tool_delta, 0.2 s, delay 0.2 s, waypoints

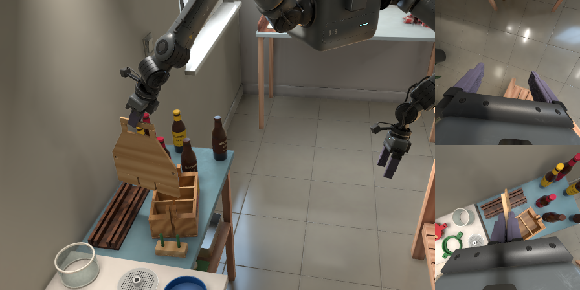R -297 677 1169, -44 87 23, 43 -2 90, 8. L 524 953 1226, -29 94 -20, 12 25 96, 94. Camera 1074, -3 56 83, 100 6 0

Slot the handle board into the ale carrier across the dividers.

R475535472469498557493 L501500500
